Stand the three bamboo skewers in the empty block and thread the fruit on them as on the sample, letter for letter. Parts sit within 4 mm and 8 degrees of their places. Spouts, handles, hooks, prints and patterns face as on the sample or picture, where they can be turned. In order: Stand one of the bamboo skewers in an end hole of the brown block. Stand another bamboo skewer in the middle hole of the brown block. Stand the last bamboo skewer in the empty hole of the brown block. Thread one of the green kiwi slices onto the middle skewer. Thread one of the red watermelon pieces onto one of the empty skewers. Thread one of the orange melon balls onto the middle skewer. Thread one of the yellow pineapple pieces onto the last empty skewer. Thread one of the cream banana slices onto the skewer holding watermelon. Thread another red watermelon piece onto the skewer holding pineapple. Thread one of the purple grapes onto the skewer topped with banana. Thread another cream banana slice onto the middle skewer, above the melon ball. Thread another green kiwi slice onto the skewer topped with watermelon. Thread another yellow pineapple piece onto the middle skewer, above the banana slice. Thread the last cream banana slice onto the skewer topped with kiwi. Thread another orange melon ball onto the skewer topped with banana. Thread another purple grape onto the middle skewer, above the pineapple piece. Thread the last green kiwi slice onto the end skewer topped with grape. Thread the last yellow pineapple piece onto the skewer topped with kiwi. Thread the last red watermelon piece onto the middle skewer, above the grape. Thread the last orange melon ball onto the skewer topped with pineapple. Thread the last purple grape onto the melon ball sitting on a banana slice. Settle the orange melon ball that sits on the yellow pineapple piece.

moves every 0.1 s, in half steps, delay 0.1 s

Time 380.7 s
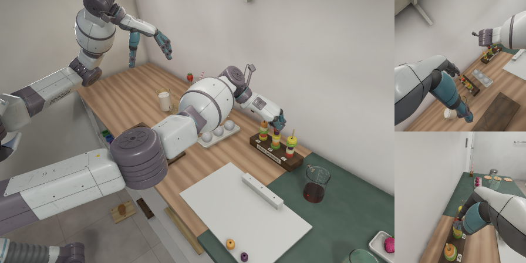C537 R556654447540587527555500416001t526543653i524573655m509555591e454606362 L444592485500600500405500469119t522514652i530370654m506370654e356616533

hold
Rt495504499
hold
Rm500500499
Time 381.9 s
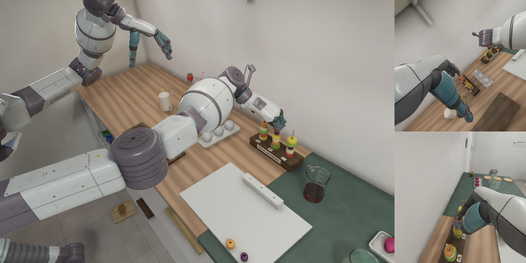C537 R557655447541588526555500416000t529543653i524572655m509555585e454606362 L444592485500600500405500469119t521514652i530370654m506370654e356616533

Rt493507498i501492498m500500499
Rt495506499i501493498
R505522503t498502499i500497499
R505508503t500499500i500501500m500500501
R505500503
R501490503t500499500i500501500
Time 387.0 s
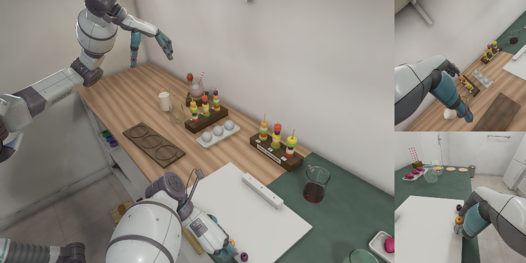C537 R501685350542589519541500409014t521533653i523582655m509554592e440616257 L445593486500600500405500469119t522514652i530370654m506370654e356616533

hold
Rt500503500i500496500
Ri500496499
Rt501512497i502487496m500500497
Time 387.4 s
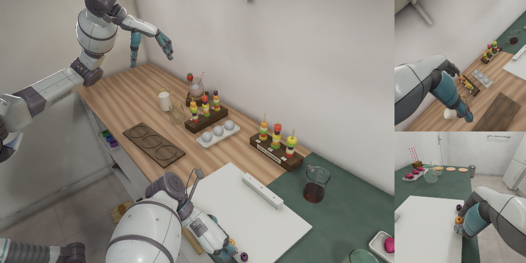C537 R501685350542589519541500409011t521535653i523578655m509555592e440616257 L445593486500600500405500469119t521514652i530370654m506370654e356616533

Rt502522493i504478492m500499496
Rt503524492i504477491
Rt504524493i504477492m500500496
Rm500500496
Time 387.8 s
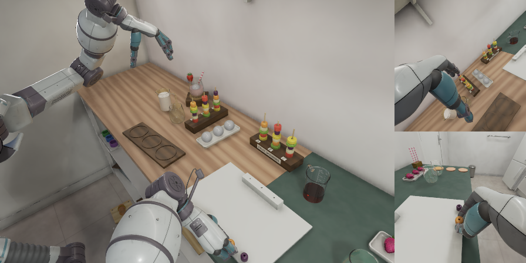C537 R501685350542589519541500409007t520537652i524576654m509554589e440616257 L445593486500600500405500469119t521514652i530370654m506370654e356616533

Rm500500496
R502496501m500500496
R503480504
R509462509500498500500i502476491m500500496
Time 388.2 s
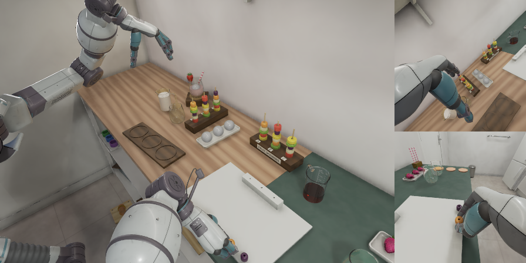C537 R501685350542589519541500409007t520538652i525576655m509554584e440616257 L445593486500600500405500469119t521514652i530370654m506370654e356616533

R526448532e517474524
R545444555500496500500t505523493m500501497e530472550
R558450575500496500500e540474566
R564460581500496500500e541480573
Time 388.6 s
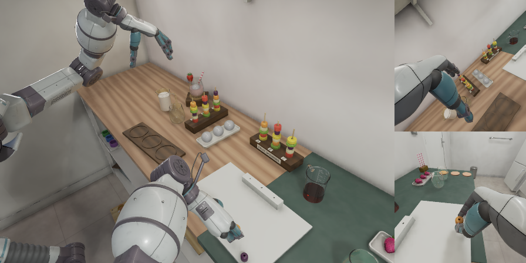C537 R508674357542589520543500410008t520537652i524576654m509555580e443612262 L444592485500600500405500469119t521514652i530370654m506370654e356616533

R566464582500496500500
R567460583501496498500
R564462581501496498500
R564462581501494498500
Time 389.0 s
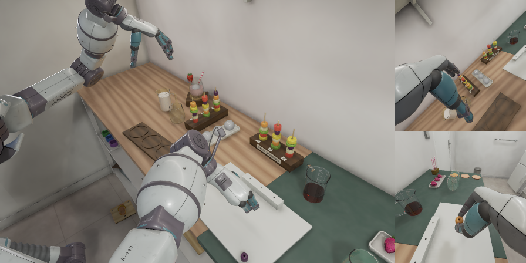C537 R521667374541589521545500411008t520537652i524576654m509555579e451608278 L445593486500600500405500469119t522514652i530370654m506370654e357616532

R566462582
R568462581501496498500
R566462582501496498500t506523493m500501499
R566464582501494498500
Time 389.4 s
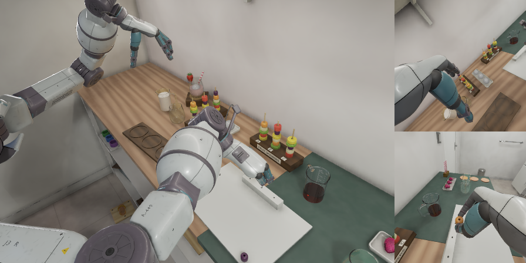C537 R535659391540589522548500412008t520537652i524576654m509555579e457605295 L445593486500600500405500469119t521514652i530370654m506370654e357616532

R566464582
R566462580499496497500
R566462582499496497500
R566462582501494498500
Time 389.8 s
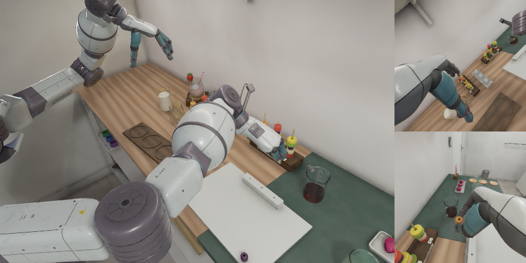C537 R548652408539589523551500414009t521537652i524576654m509556579e460602315 L445593486500600500405500469119t522514652i530370654m506370654e357616532

R565464579
R561466573502496496500
R548474559500496496500
R534484538
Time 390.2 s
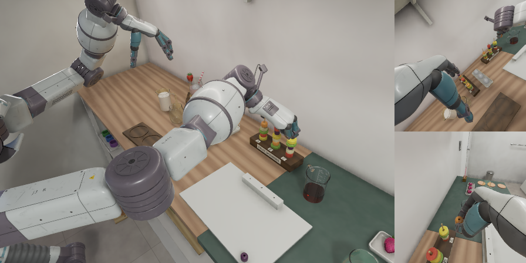C537 R561645424538589525554500416009t521537652i524576654m509556579e459600337 L445593486500600500405500469119t522514652i530370654m506370654e357616532

R518492518
R505498503501500498500
hold
hold
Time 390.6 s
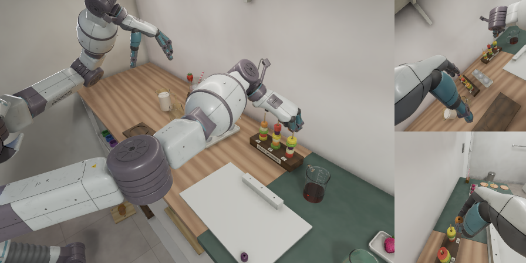C537 R564643428539589525554500416009t521537652i524576654m509556579e458599346 L445593486500600500405500469119t521514652i530370654m506370654e357616532

R512504515
R522508532499500497500
R523510534
R515512524
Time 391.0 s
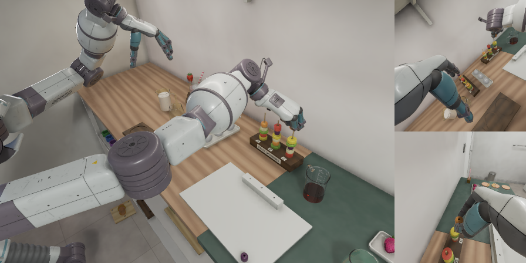C537 R566644431539589525554499416009t521537652i524576654m509556579e457600350 L445593485500600500405500469119t522514652i530370654m506370654e357616532

R509510509
R503510499
R501512498
R500514500
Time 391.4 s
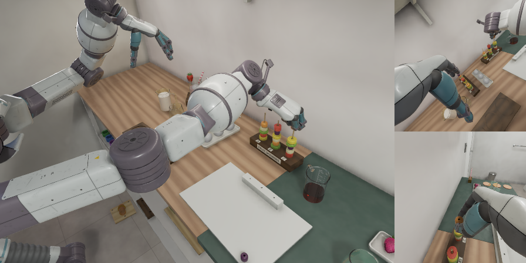C537 R568646433540589524554499416009t521537652i524576654m509556579e455602356 L445593486500600500405500469119t521514652i530370654m506370654e357616532

R499514502
R500514500
R500514500
hold
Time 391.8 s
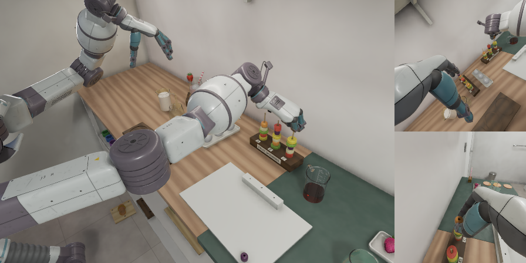C537 R568647433540588525554499416009t522537653i524576654m509556579e456602355 L444592486500600500405500469119t521514652i530370654m506370654e356616533

hold
hold
R502514501
R502514501
R502516501
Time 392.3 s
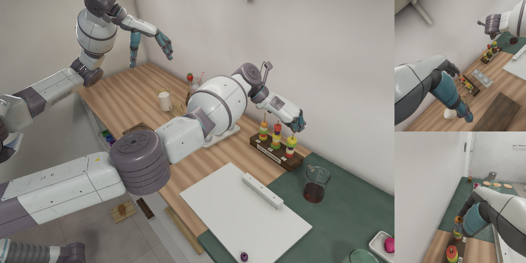C537 R568648433540588525554499416009t523537653i524576654m509556579e456603355 L444592486500600500405500469119t522514652i530370654m506370654e357616533

R502516501
hold
hold
hold
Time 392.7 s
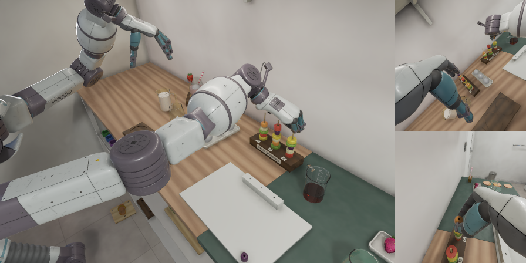C537 R568648433540588525554499416009t523537653i524576654m509556579e456603355 L444592486500600500405500469119t522514652i530370654m506370654e357616532

hold
R502512501
R502512501
R502514501
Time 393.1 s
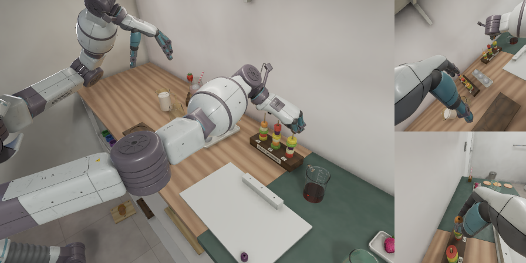C537 R568649433540588525554499416009t523537653i524576654m509556579e456603355 L444592486500600500405500469119t521514652i530370654m506370654e357616532

R502514501t501523492i504477491
R502514501
R502516501
hold
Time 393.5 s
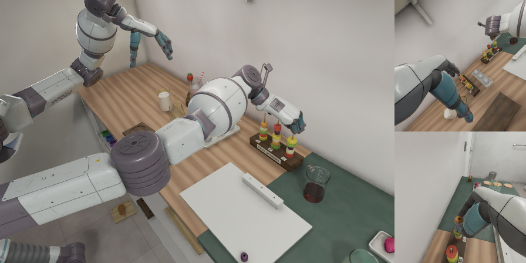C537 R568649433540588525554499416009t523537652i524576654m509556579e456603355 L444592486500600500405500469119t521514652i530370654m506370654e357616532

hold
hold
R502508501t501512497i502488497
R502502501t501500500i500499500
R500498500t500499500i500501500
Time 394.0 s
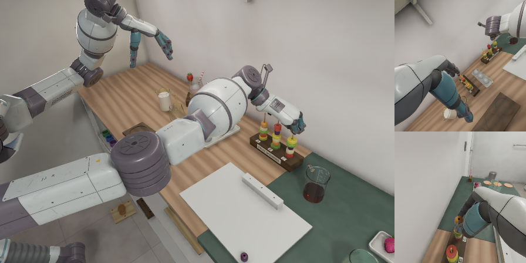C537 R568650433540588525554499416009t522537652i524576654m509556579e456604355 L444592486500600500405500469119t521514652i530370654m506370654e357616532

R500496500
R500496500t500500499i500500499
R499494502t500499500i500501500
R497480505t500498500i499503500
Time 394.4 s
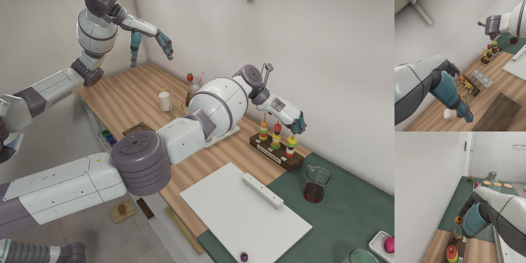C537 R568649433540588525554499416012t522534652i524578654m509556579e456603355 L445593486500600500405500469119t522514652i530370654m506370654e357616532

R496468507t500497500
R497472505t500499500i499503500m500499503
Ri500503500m500500507
Rm500500507
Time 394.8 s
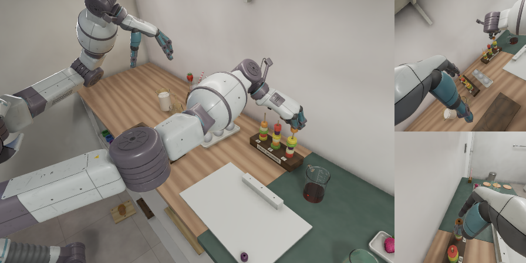C537 R567644434540588525554499416016t522532652i523581654m509556579e455601356 L445593486500600500405500469119t521514652i530370654m506370654e357616532

Rt499500501i500502500m500499505
Rm500500503
Rm500498505
R501500498t500502500i500498500m499499507
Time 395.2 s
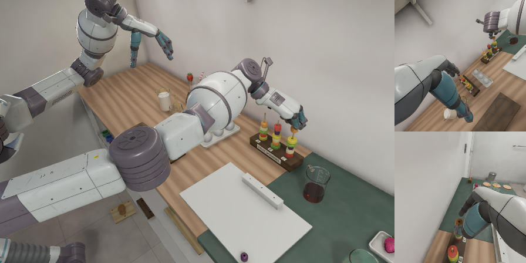C537 R568644434540588525554499416017t522532653i523584655m509555586e455601356 L445593486500600500405500469119t522514652i530370654m506370654e357616532

R503498495t500506500i501494500
Rt500509500i501491500
Rt500511500i501489500
Rt500503499i500498499m500501500
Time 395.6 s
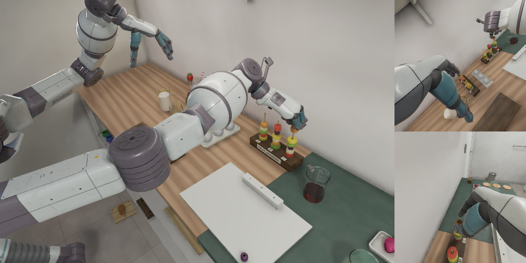C537 R568644433540588524554499416009t522537653i524579655m508554593e455601356 L445593486500600500405500469119t521514652i530370654m506370654e357616532

Rt501511497i502490497m500500497
Rt500501500i500499500m500501500
Rt499501501i499500502
R501502498t499499502i499502502m500500501
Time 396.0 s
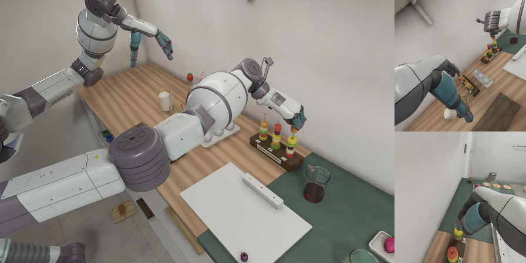C537 R568644433540588525554499416000t522547652i525570653m508554591e455601356 L445593486500600500405500469119t522514652i530370654m506370654e357616532

R501506498t500505499i500496499
R500512500t502517495i503484494m500499496
R499518502t500499500i500499500m500500501
R500522500i499503501m500500501
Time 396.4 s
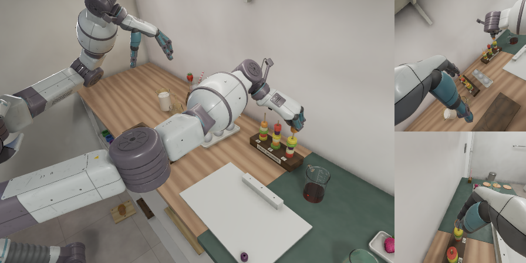C537 R568645433540588525554499416000t522548652i525568654m508554592e455601356 L445593486500600500405500469119t522514652i530370654m506370654e357616532

R502530501i499505502
R504526502i499504501
Rt498497501
R506520501t497497501
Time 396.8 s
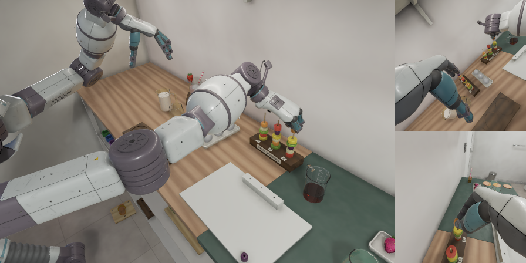C537 R567647433540588525554499416000t523547653i524571655m508554593e456602355 L444592485500600500405500469119t522514652i530370654m506370654e356616532

Rt497497501
Rt497497501i500501501
R502522501t497498501
R499532502t496498500i500499500
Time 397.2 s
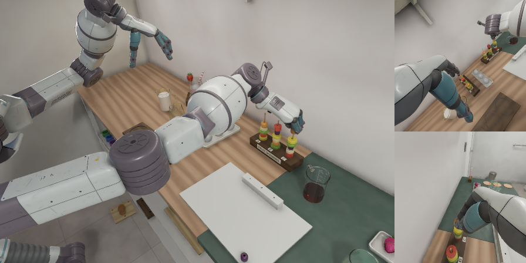C537 R568648433540588525554499416000t523545653i524573655m508554593e456603355 L444592486500600500405500469119t521514652i530370654m506370654e356616533

R498542504499500502500
R498552504t495499500i500497499
R500552504i501494498
R501532503t500504499i501494498
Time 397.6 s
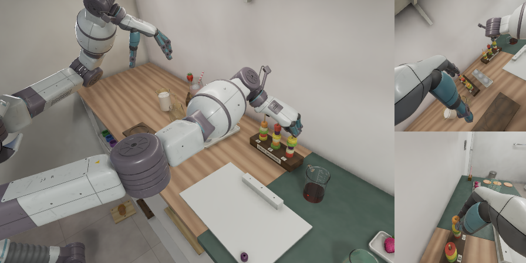C537 R566653433540588525554499416004t519541654i523576656m508554593e456605355 L444592485500600500405500469119t521514652i530370654m506370654e356616532

R499512502t501504499i500495499
R496504498t502503499i500498500
R498500499t503501500i500500501
Rt503501500i500501500
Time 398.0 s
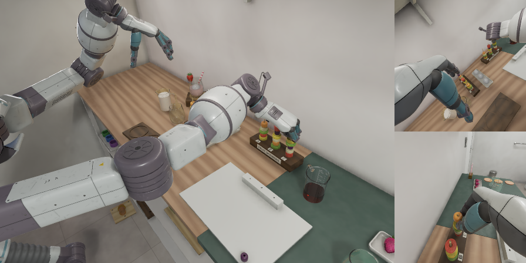C537 R566657434540588525554499416000t519544653i524570655m508554593e456607355 L444592486500600500405500469119t521514652i530370654m506370654e357616532

hold
Rt502501500
hold
R498494499t501501500
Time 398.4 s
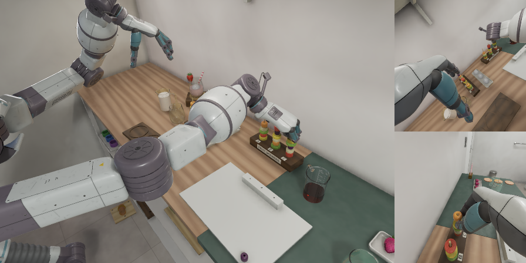C537 R567658433539589525554499416000t521545653i524571655m508554593e456607355 L445593486500600500405500469119t522514652i530370654m506370654e357616532

R500492500
R500492500
hold
hold
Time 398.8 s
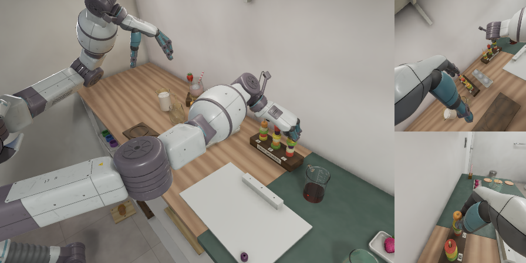C537 R567656433540589525554499416000t522545653i524571655m508554593e456607355 L445593486500600500405500469119t521514652i530370654m506370654e357616532

hold
Rt500498500i500503500
Rt500493500i499507500
Rt500489499i499512499
Rt500488500i499511500
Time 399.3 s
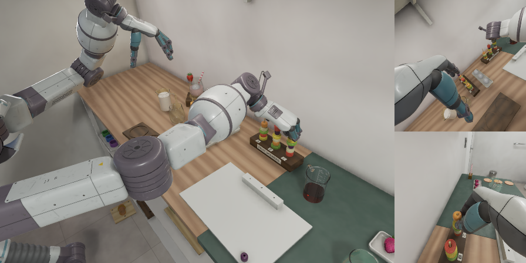C537 R566656433540589525554499416000t522543653i524574655m508554593e456606355 L445593486500600500405500469119t521514652i530370654m506370654e357616532

Rt500490500i499509500
hold
hold
hold
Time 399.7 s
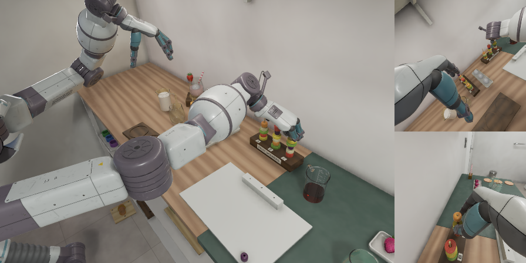C537 R566656433540588525554499416019t522531653i523585655m508554593e456606355 L445593486500600500405500469119t521514652i530370654m506370654e357616532

hold
hold
R501500498
hold
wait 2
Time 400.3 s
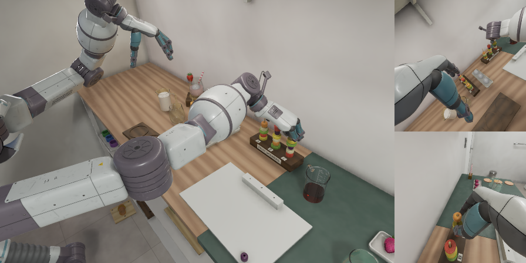C537 R567656433540589525554499416020t522530653i523586655m508554593e456606354 L445593486500600500405500469119t522514652i530370654m506370654e357616532

R499494502
R501482503
R504468505
R504458505
R503458506
